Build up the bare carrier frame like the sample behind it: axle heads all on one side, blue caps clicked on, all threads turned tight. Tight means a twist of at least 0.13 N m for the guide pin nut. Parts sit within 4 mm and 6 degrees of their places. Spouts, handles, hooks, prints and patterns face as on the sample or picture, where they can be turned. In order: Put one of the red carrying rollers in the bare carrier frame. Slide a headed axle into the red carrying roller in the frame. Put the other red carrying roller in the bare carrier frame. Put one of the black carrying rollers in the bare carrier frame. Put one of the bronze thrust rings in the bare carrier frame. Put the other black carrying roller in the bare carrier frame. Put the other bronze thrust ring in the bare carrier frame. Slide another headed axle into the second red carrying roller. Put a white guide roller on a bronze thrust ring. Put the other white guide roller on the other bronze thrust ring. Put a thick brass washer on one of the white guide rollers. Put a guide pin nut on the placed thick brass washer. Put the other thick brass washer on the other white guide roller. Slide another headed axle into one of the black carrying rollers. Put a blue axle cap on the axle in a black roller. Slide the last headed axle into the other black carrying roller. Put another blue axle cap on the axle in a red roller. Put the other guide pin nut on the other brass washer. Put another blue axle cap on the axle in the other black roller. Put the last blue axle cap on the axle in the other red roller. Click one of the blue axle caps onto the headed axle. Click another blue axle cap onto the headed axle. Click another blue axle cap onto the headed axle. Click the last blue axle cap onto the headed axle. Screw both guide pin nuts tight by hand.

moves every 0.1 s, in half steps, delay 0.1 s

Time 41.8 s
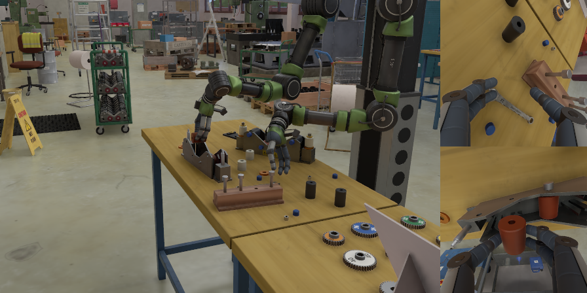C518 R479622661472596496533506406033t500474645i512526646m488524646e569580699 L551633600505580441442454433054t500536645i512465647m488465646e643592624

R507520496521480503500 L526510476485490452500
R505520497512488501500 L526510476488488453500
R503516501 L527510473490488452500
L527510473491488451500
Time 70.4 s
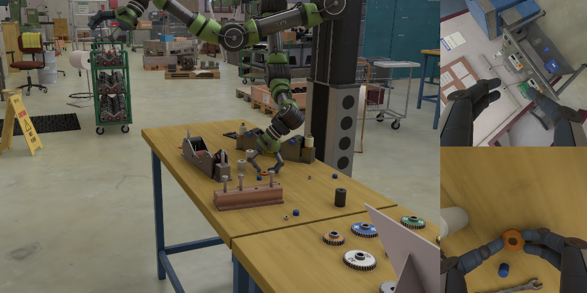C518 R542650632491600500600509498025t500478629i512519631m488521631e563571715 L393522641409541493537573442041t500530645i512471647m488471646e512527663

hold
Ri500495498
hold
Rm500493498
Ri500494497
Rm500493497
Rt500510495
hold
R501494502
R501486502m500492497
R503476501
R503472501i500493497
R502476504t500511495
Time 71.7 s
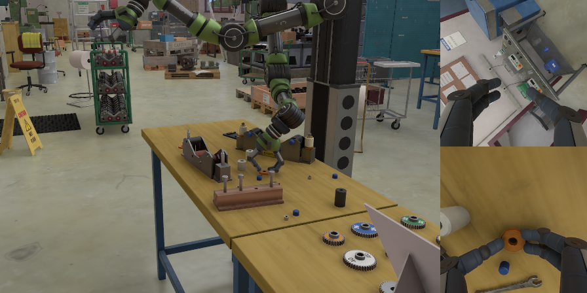C518 R542648632491600500600509498025t500478629i512519631m488521631e563572715 L393522641409541493537573443041t500530645i512471647m488471646e512527663

R502484504i500493496
hold
hold
hold
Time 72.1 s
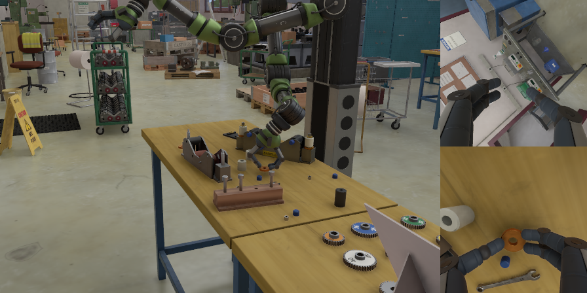C518 R542645632491600500600509498025t500478630i512519631m488521631e563572716 L393522641409541493537573443041t500530645i512471647m488471646e512527663

R492488497500498500500 L511502490501502497500t500505500i500496500m500495500
R479474493500494500500 L522506472501504493500t500507500i500494500m500494500
R457450481500488500500 L541514442504510485500
R438432475500482500500 L556522415506516479500
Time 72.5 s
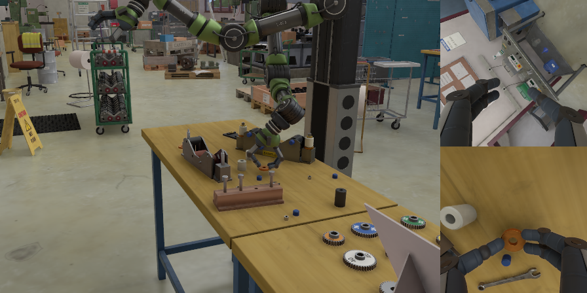C518 R541645632491600500600509498025t500478630i512519631m488521631e562572716 L393522641409542494538573442045t500532645i512470647m488469647e513528661

R422416467501476502500 L570528394508520476500
R414408466501474502500 L579532385507522474500m500499500
R409404464501470502500 L587534386507524474500
R405406466499470503500 L588534390507524474500
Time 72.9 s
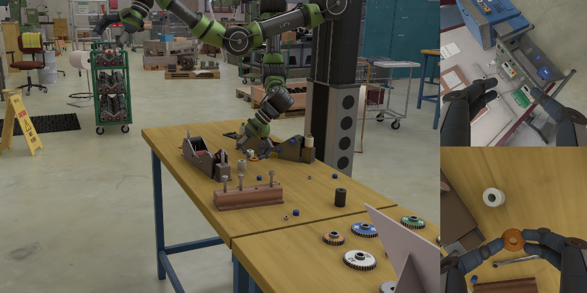C518 R529632627491600500599509510025t500478630i512519631m488521631e558571715 L404527624415553504541570441054t500536645i512466647m488466646e515530650

R397414468498466501500 L590534393507522474500
R395432472498462501500 L591534395507522474500
R404462476498462501500 L594538396507520474500
R420492482498464501500 L595540398508520476500
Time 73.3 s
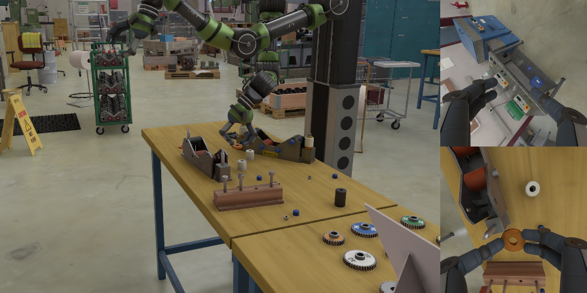C518 R513618621491600498595509528025t500478630i512519631m488521631e551568712 L418533606426565517543566439054t500536645i512466647m488465646e520531637

R448514490499476498500 L597544403506520477500
R473520495499486498500 L601546406506520477500
R491516500 L603550411505518478500
L606554417504518480500
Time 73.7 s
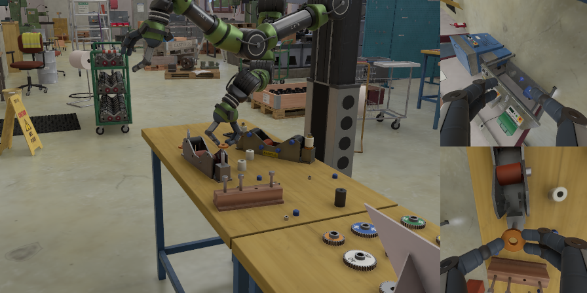C518 R502618618492600497590508543025t500478630i512519631m488521631e545566711 L434541590437573528545563436054t500536645i512466647m488465646e526531625

L607558423504518480500
R502498504498500501500 L608562429502516481500
L608566434501516479500
L608568438501516479500
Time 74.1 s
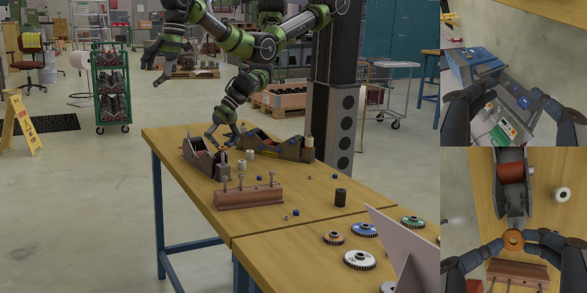C518 R502620617492600496589508544025t500478630i512519631m488521631e545567711 L451551576449579535545559433054t500536645i512466647m488465646e533533617

L610572444501516479500
L612572447501514479500
L613576453498514479500
L613576458497514477500
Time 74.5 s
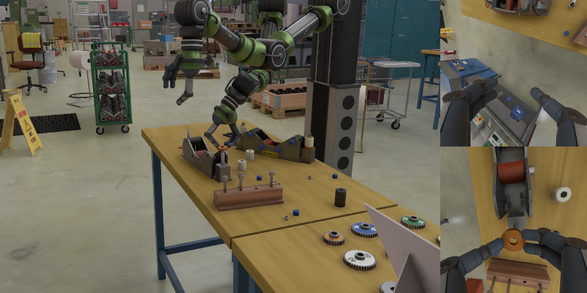C518 R502620617492600496589509544025t500478630i512519631m488521631e545567712 L469563566462583540545555430054t500536645i512466647m488465646e540539612

L615578466499514476500
L615578470498512474500
Rm500491496 L616580478498512472500
L617582485498512470500
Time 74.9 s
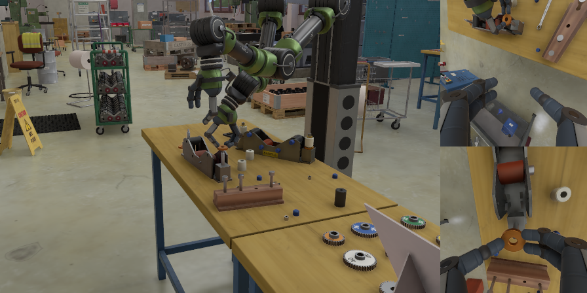C518 R502620617492600496589509544025t500478630i512519631m488521631e545567712 L488576559476588542547548426054t500536645i512466647m488465646e548546610

L618580491499512467500
L621578496499512467500
R502498504 L621578501500512464500
L623578504501512462500
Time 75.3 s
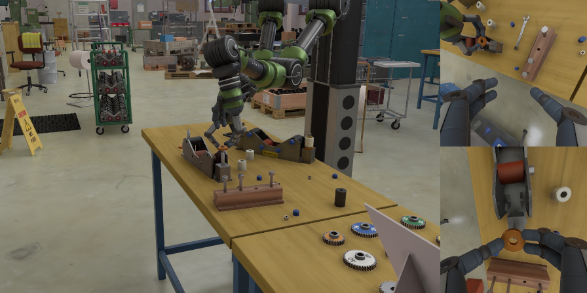C518 R502620617492600496589509544025t500478630i512519631m488521631e545567712 L505588556492590543549541423054t500536645i512466647m488465646e554554612

L621578505502510459500
L622578507504510458500
L622578507503510456500
L623576506505512455500
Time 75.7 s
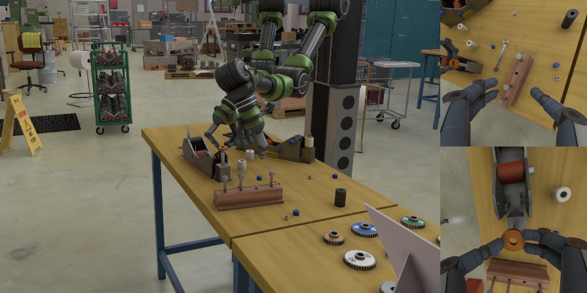C518 R502620618492600496589509544025t500478630i512519631m488521631e545567712 L528602557517588544552529420054t500536645i512466647m488465646e560562615

L621576505504512454500
L623576504506512453500
L623576506506510453500
L623576506507510452500
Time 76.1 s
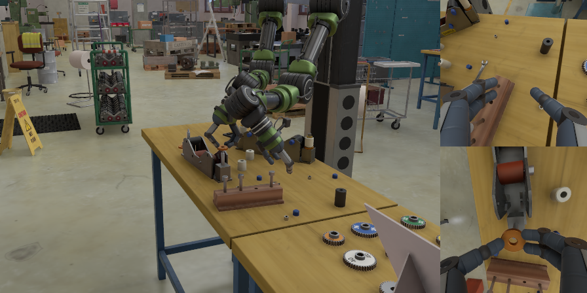C518 R502620618492600496589509544025t500478630i512519631m488521631e545567712 L546613557538581544553520418054t500536645i512466647m488465646e565567618

L625574510507512452500
L625572510507512454500
L617564512506512457500
L605556513506512462500
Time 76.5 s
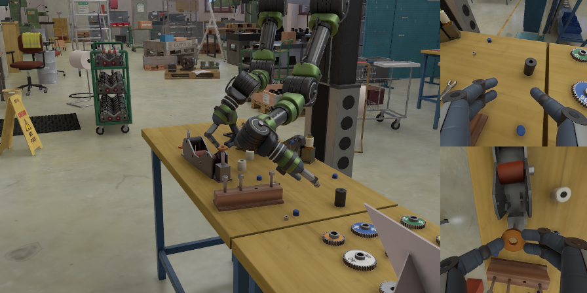C518 R502620617492600496589509544025t500478630i512519631m488521631e545567712 L569627558563563545552508415054t500536645i512466647m488465646e569570619

L581540511504510471500
L555526508502506481500
L531512505501504488500
hold
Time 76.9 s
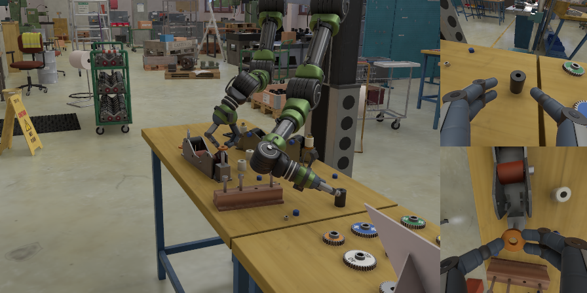C518 R502620617492600496589509544025t500478630i512519631m488521631e545567712 L584635559576549542548501412054t500536645i512466647m488465646e572571619

hold
L502498504
hold
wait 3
R502500504 L512506505498500501500
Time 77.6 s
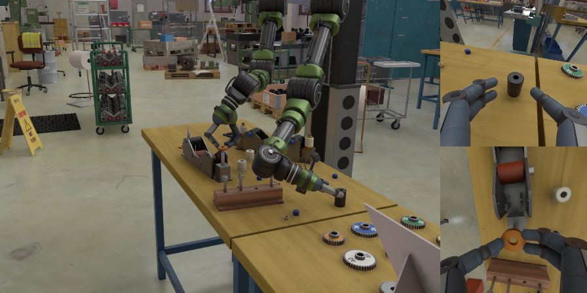C518 R502620618492600496589509544025t500478630i512519631m488521631e545567712 L585636559578547542547500412054t500536645i512466647m488465646e572571619

R503502505497500499500 L522518509
R503508505 L533532513
R503514505 L537538517
R502518504499500498500 L533536517
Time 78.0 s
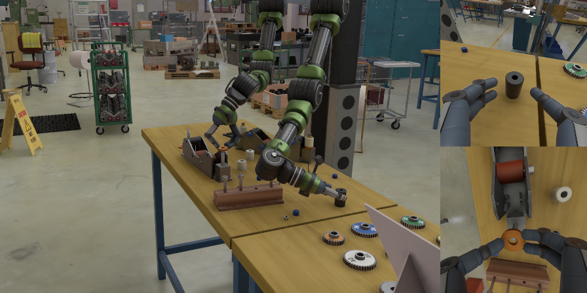C518 R502621618493600495589509544025t500478630i512519631m488521631e545567712 L589639560578547542547500412054t500536645i512466647m488465646e573571619

R502522504 L526528516
R501524502 L516516510
R502530504
R502538504
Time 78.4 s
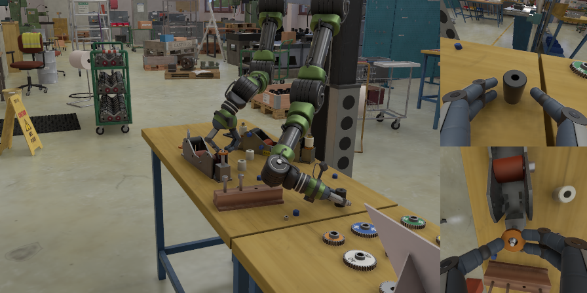C518 R503625618493600495589508544025t500478630i512519631m488521631e545567712 L593644562578547542547500412054t500536645i512466647m488465646e575572620

R502544504 L502496504
R502542504
R502536504
R502524504
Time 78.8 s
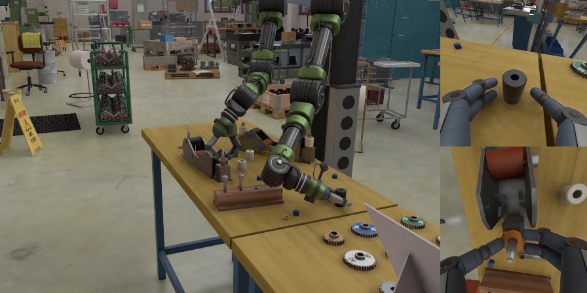C518 R503632618493600495589508544025t500478630i512519631m488521631e545567712 L593644562578547542547500412054t500536645i512466647m488465646e575572620

R502516504
hold
hold
hold
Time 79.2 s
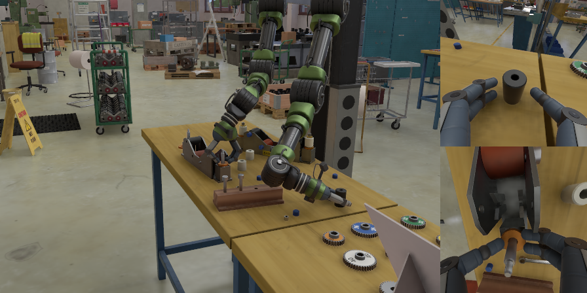C518 R503635618493600495589508544025t500478630i512519631m488521631e545566711 L593644562578547542547500412054t500536645i512466647m488465646e575572620

hold
Rt500510496i500492496m500490495
hold
hold
hold
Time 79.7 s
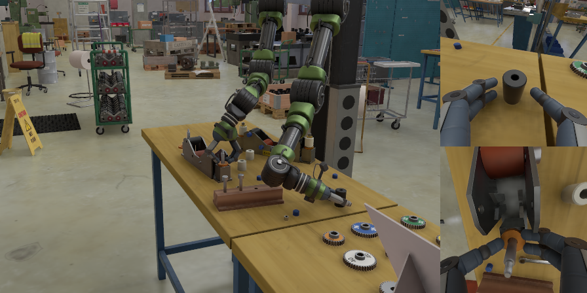C518 R503635618493600495589508544025t500478630i512519630m488521630e545566711 L593644562578547542547500412054t500536645i512466647m488465646e575572620

hold
R500498504
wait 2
Rt500506497i500497498m500496498 Lt500495500i500505500m500505500
Rt500499500i500499500m500499500
Rt500498500i500502500m500501500 Li500505500m500505500
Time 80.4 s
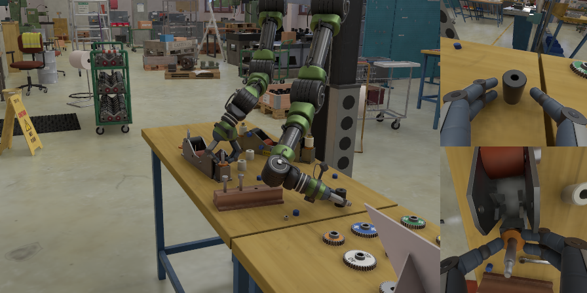C518 R503635618493600495589508544025t500477630i512519630m488521630e545566711 L593644562578547542547500412050t500534645i512467647m488467646e575572620

Rt500497500i500503500m500503500 Lt500496500i500505500m500505500
Rt500495500i500505500m500505500 Lt500496500i500505500m500505500
Rt500492500i500509500m500508500 Lt500496500i500505500m500505500
Ri500509500m500507500 Lt500496500i500505500m500505500
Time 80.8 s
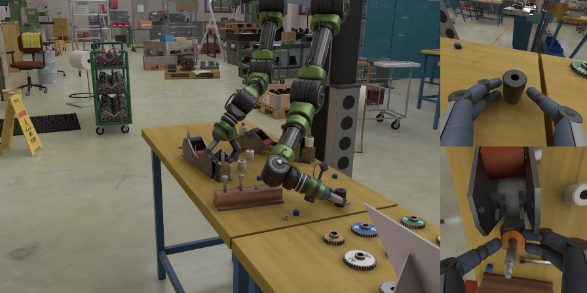C518 R502635618493600495589508544032t500474630i512522630m488524630e545566711 L593644562578547542547500412039t500529645i512473647m488473646e575572620

Rm500505500 Lt500496500i500505500m500505500
Lt500496500i500505500m500505500
Rt500500499 Lt500496500i500505500m500505500
Lt500496500i500505500m500505500
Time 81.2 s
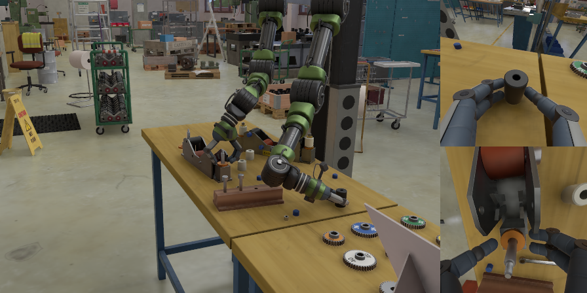C518 R502635618493600495589508544045t500468630i512530630m488530630e545566711 L593644562578547542547500412030t500525645i512478647m488478647e575572620

Lt500499500i500501500m500501500
Lt500492498i500506498m500506498
Lt500484494i500512495m500512495
Lt500479492i500516494m500516494
Lt500480492i500516494
Lt500480492i500517494m500516494
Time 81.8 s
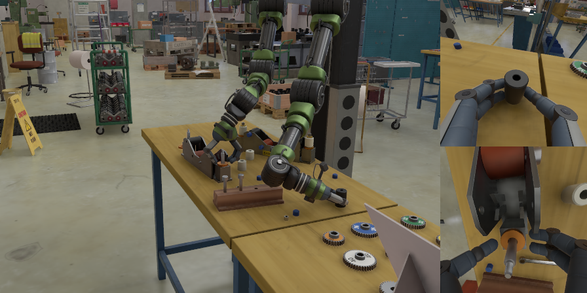C518 R502635618493600495589508544044t500469629i512530630m488530630e545566711 L593644562578547542547500412026t500523645i512480646m488480646e575572620

hold
R502492504
R502482504
R502464504
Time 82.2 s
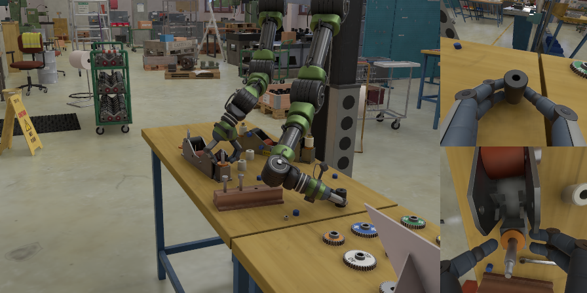C518 R502635618493600495589508544044t500469629i512530630m488530630e545567711 L593644562578547542547500412025t500522644i512480646m488480646e575572620

R502446504
R502434504
R502430504
R502436504
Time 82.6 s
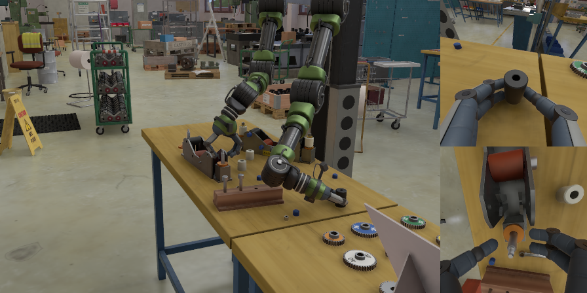C518 R502629618493600495589508544044t500469629i512530630m488530630e545568713 L593644562578547542547500412025t500522644i512480646m488480646e575572620

R501450502
R501466502 L502492504
L502482504
L502474504
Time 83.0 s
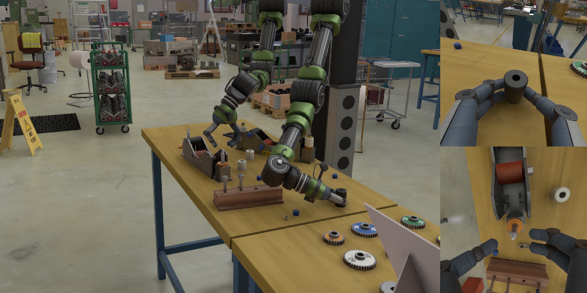C518 R503619618493600495589508544044t500469629i512530630m488530630e545568713 L593644562578547542547500412025t500522644i512480646m488480646e575572620

L502470504
R502498504 L503476505
L502484504
L502492504
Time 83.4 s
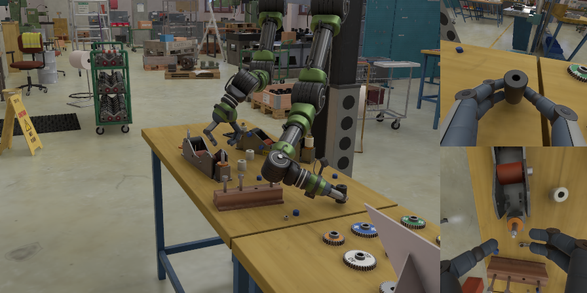C518 R502618618493600495589508544044t500469629i512530630m488530630e545568713 L593640562578547542547500412025t500522644i512480646m488480646e577575623

hold
hold
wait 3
R494498519 L488492508495500504500
R484496535500502500500 L472486516492500511500
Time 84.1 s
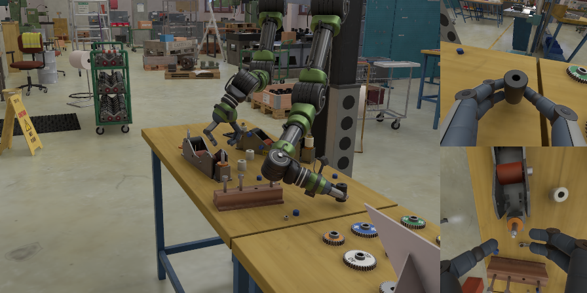C518 R503618618493600495589508544044t500469629i512530630m488530630e545568713 L593640562578547542547500412025t500522644i512480646m488480646e577576623

R465494569501506502500 L443476533483502520500
R449492596501510502500 L419470549476504528500
R438492619501512502500 L399466563470506535500
R437490629500512500500 L392462571469506537500
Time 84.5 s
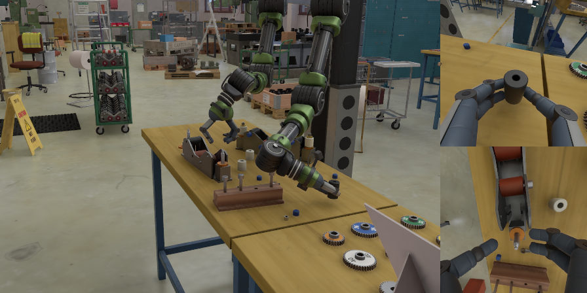C518 R498618626493600495590509542044t500469629i512530630m488530630e544572719 L585637565573557537547497412025t500522644i512480646m488480646e578580632

R436490632500512500500 L390460572470506539500
R436490634500512500500 L390460570471506541500
R438492633501512502500 L390458567472504543500
R439494635501512502500 L389454568472504543500
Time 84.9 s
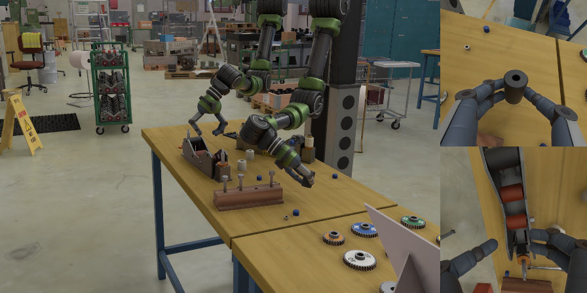C518 R487616647492600495593509536044t500469629i512530630m488530630e543581733 L567632576560577522544491411025t500522644i512480646m488480646e581586646

R440494636501512502500 L387448569472504543500
R442498636501512502500 L387446573474506542500
R443504637501512502500 L389444577474506542500
R445512636501512502500 L390444581476506541500
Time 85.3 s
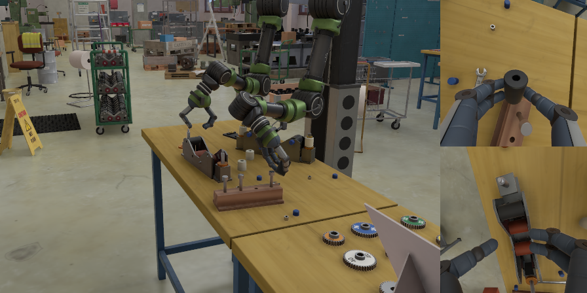C518 R477616669491600496595509529044t500469629i512530630m488530630e544586746 L548625586540591507544487411025t500522644i512480646m488480646e582589654

R450528634501512502500 L392446584477506540500
R453544630503512501500 L393446586477508540500
R458564623502512499500 L395448590479508539500
R461576615502512499500 L396450591477508540500
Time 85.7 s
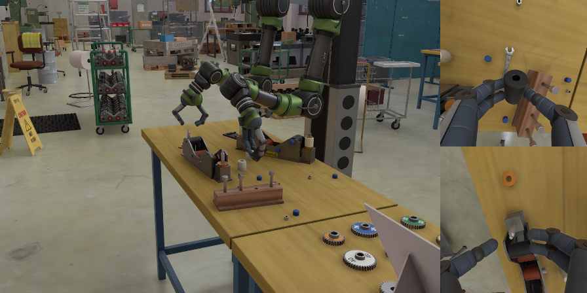C518 R468620690491600497597510523044t500469629i512530630m488530630e547589757 L529616599518598492544485411025t500522644i512480646m488480646e583590660

R468582603502510499500 L397458595478506542500
R474576588502510499500 L398468597478506542500
R483560566 L404490599477508545500
R489540546501506502500 L411512595477508545500
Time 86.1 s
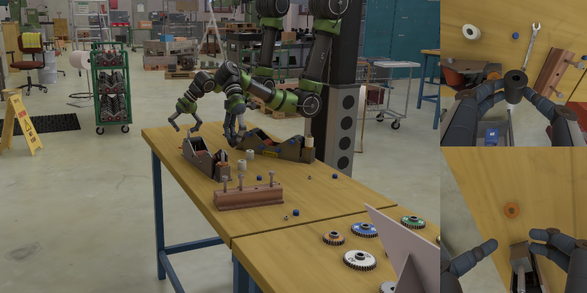C518 R462632708492600498598508517044t500469629i512530630m488530630e551591765 L511609614495598479544483412025t500522644i512480646m488480646e583590665

R496522524 L430540584478508542500
R499510512 L449558568483508537500
R502502504500500500500 L470560544488506526500
L486550522493504517500
